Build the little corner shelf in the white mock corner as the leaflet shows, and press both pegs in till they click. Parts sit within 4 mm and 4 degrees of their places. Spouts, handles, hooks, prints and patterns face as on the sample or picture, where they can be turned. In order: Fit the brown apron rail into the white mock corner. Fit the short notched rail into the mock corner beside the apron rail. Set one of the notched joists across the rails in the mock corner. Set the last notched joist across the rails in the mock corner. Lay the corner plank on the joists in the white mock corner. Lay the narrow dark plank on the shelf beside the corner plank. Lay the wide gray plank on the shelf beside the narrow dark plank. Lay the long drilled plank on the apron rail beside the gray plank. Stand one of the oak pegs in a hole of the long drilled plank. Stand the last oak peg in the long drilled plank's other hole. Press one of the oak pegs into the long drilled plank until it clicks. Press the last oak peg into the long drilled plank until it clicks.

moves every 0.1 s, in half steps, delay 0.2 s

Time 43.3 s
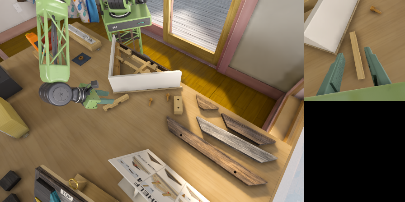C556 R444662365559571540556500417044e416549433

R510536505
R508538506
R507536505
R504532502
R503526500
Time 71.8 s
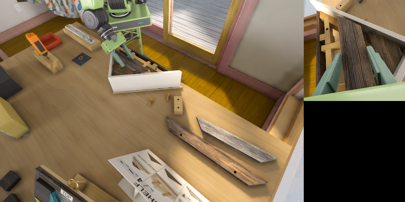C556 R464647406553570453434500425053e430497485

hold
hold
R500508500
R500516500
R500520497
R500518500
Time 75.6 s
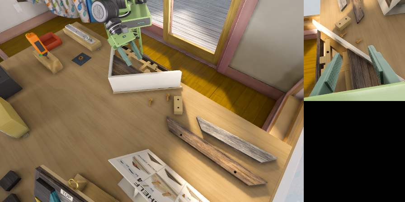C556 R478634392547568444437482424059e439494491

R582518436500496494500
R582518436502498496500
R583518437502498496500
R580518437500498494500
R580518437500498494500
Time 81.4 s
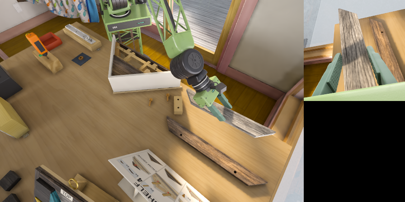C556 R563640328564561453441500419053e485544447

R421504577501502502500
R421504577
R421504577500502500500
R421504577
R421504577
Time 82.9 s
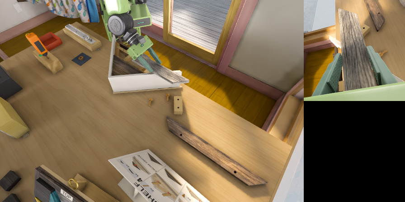C556 R498641392561561449436500423053e449502479

R424502575
R430508569
R438514557502502499500
R462524535
R485530516
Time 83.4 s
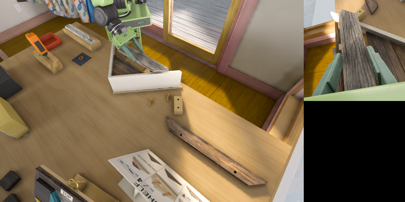C556 R477642412560562448435500424053e437496487

R497522503
hold
hold
hold
R500508500498500501500
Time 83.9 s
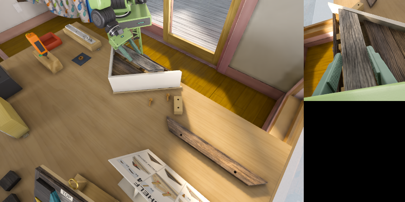C556 R473646416560562448434500425053e434497484

R498516501
R499520498
R500518500
R500516500
R500512500500500500510
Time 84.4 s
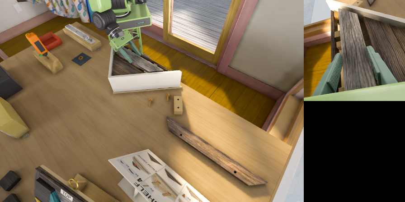C556 R473650416559562448434499425053e434499481

R500508500500500500506
hold
hold
hold
R500498500495500504500
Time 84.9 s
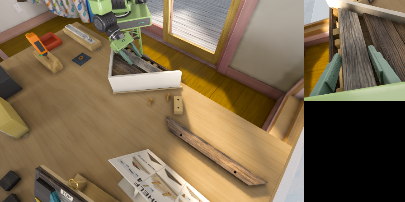C556 R473652416559562448434500425059e434501478

R500494500491500508500
R500492500486500512500
R500492500483500514500
R500492500483500514500
R497492497486500512500
R494496492492500506500
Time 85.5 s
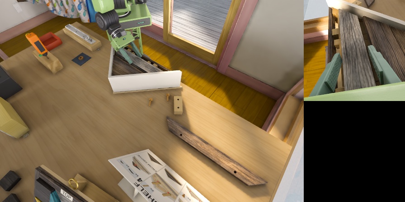C556 R473651416554561442435487425059e437500481

R491498489497500503500
R490498488
R490500488
hold
hold
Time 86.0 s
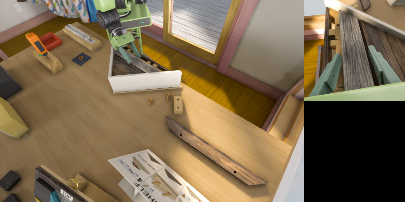C556 R472649414551560438436478426059e437499481

hold
hold
R503484503
R505462506
R505436506501500502500
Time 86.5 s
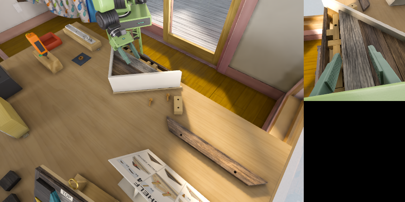C556 R471649413551560438436478426059e436500481

R507424496503500500500
R524440469504500499500
R542470438506500498500
R556498421507500499500
R559512418504500499513
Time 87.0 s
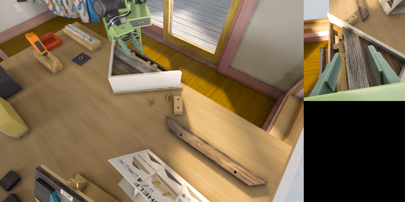C556 R475634409551561440436480426059e437490497

R562520416504500499500
R562522416504500499500
R561518417504500499500
R560520416503500497500
R561520417503500497500
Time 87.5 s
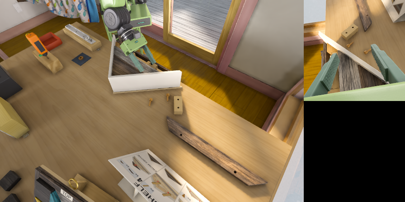C556 R492637386552564443436485425072e446498485

R562520416504500499500
R562520416504500499500
R562520416504498499500
R560520416504498499500
R560520416504500499500
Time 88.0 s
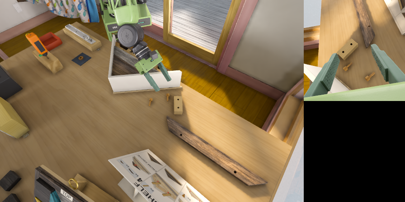C556 R509643363553566447436489424072e456511469

R562520416503500497500
R561520417503500497500
R560520416504500499500
R562520416504500499500
R562520416503500497500
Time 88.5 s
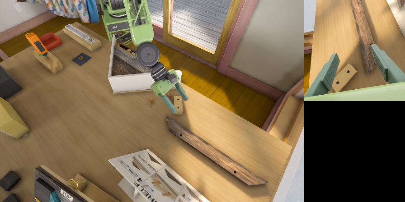C556 R526649339554568450437493423072e466527455

R560520416503500497500
R560520416504500499500
R561520417504500499500
R558520422503500497500
R548516433503500497500
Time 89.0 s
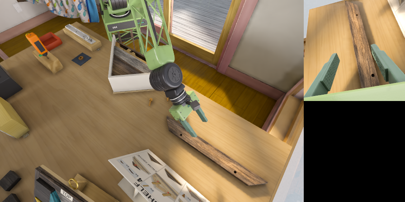C556 R543654316554570454437497422072e475548441

R534512450
R523508468
R513502484
R503502495500500500500
hold
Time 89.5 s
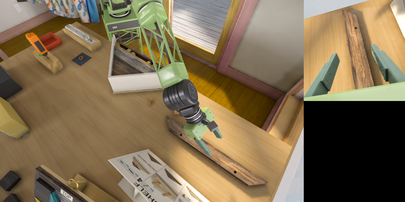C556 R553657302555571455437500422072e482568431

hold
R498514501500500500496
R498532501
R498548501
R497556503
R497552503
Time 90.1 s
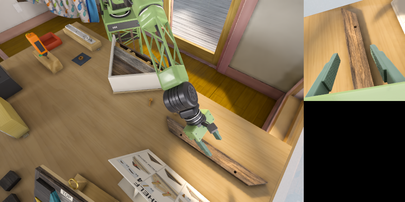C556 R553661302555571455437500422068e482570430

R498544501
R498532501
R498524501
R500514500
hold
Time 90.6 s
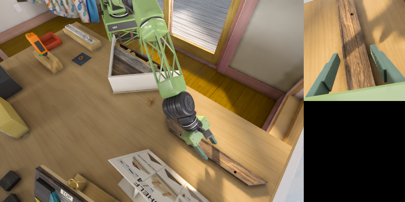C556 R553673302555571455437500422068e483576427

hold
R500500500502500499474
hold
hold
hold
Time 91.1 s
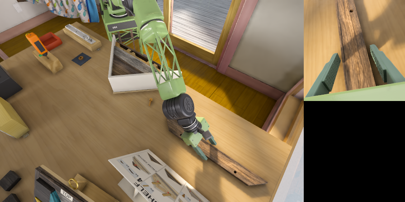C556 R553675302555571456437500422064e483577427

hold
hold
R500482500
R500460500
R498434501
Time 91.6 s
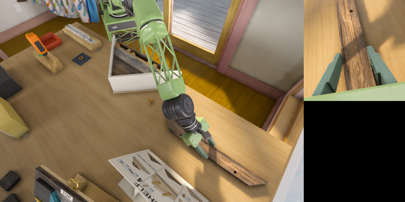C556 R553675302555571456437501422054e483577427

R498416501
R500402500
R500398503
R490406519
R478420539
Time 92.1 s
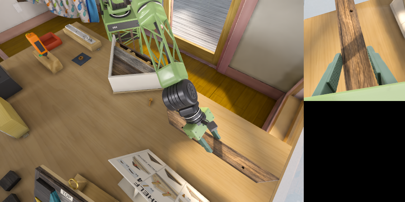C556 R553654302555571456437500422054e482568431

R462454564
R452486583500500500500
R448500591
R448500591
R448502591501500502500
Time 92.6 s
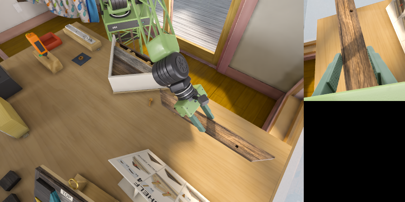C556 R544640318555570455437500423054e476546442

R448502594
R448502594
R448502591
R448502591
R450502592500502500500
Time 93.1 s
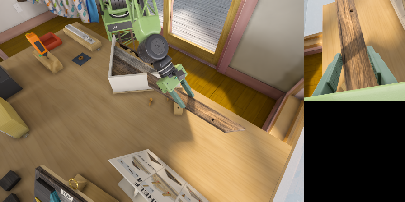C556 R529640343555570455436500423054e468525457

R450502592
R450502592
R448502591
R448502591
R448502591503500500500
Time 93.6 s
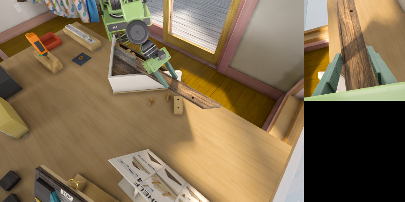C556 R515641369554570454435500424054e460511470

R448502591
R451502591
R450502590
R448502591500500500500
R448502591
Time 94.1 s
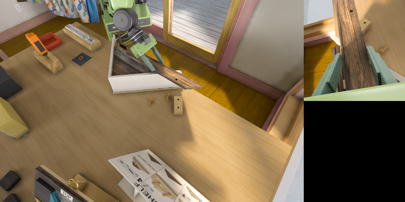C556 R501641394554570454435500424054e452500483

R450502590
R449504588501500502500
R455506580
R465512567
R478524539
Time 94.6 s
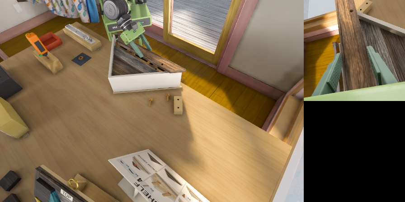C556 R486642419554570453435500424054e444492494

R490528516
R497520503
R498504501500502500500
hold
hold
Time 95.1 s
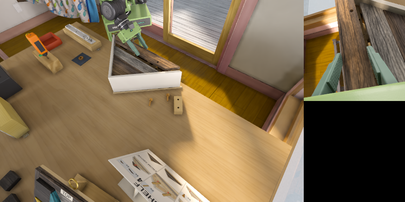C556 R482647426554571454435500424054e442493493

R502500499
hold
hold
hold
hold
R500508500
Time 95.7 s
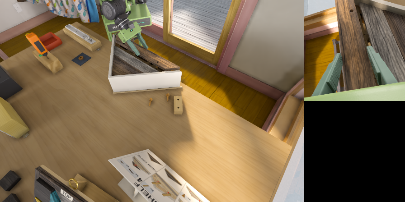C556 R482646426553571453434500425054e442493493

R500516500
R499520498
R500518500
R500516500
R500514500500500500510
R500508500500500500505
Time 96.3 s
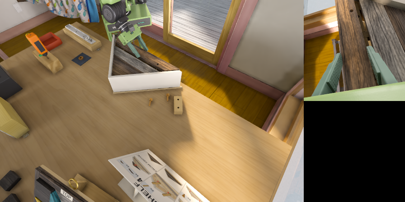C556 R482650426553571453434500425054e443495489

R500502500
hold
hold
R500498500497500503500
R500496500491500508500
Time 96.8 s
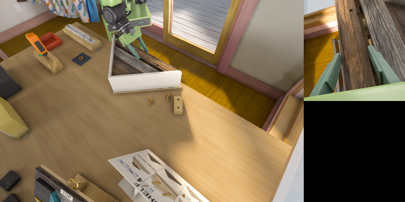C556 R482652426553571453434500425059e443496487

R500492500485500513500
R500490500483500514500
R500492500485500513500
R497494497488500510500
R494496492494500508500
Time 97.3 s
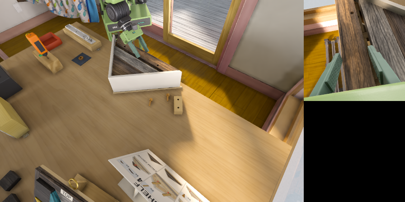C556 R482651426547570446435485425059e446495490

R488498489
R490498488498500501500
R490500488
hold
R497500497
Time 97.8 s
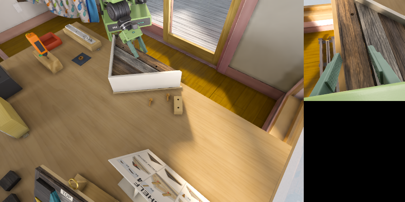C556 R480650424543569442436479426059e447494491

hold
hold
R504484502
R507468502500498500500
R513466484501486504500
R516476460501474510500
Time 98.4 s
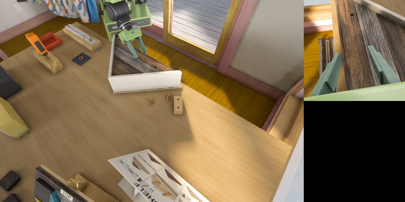C556 R480649423543569442436479426059e446494492

R515486450501468510500
R512490453501468510500
R511494451501470510477
R514494454501470510500
R515496456501470510500
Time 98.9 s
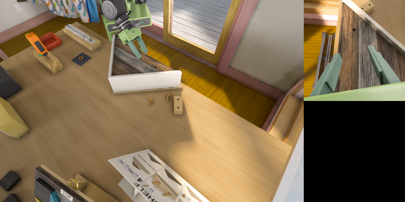C556 R484643414550573454456475414059e443492494

R512496456501468510500
R512494456501468510500
R511496454500468513500
R513496450500466513500
R513494444500464513500
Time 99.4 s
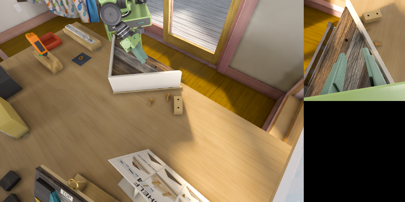C556 R487641401554579470486473405036e443497486

R513494442500460513500
R515494435502456514500
R515494427501450517500
R513504432501448517500
R511514441501448517500
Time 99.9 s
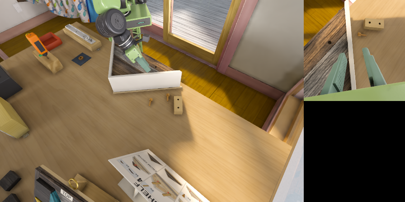C556 R491639385551586490525475407036e445505474

R505532454500448518500
R501550467500448518500
R497566484501448517500
R495582494503448519500
R493584501501450517500
